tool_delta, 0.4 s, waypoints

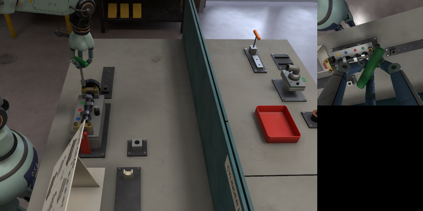R -284 712 998, -14 99 2, 67 8 74, 4, tips 0 -12 147, 9 6 146, -5 4 146. Base. Camera 977, 2 68 73, 100 -3 0

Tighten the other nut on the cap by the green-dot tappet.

R493512492511493415496t501514493i488486490m503495498 B500500500
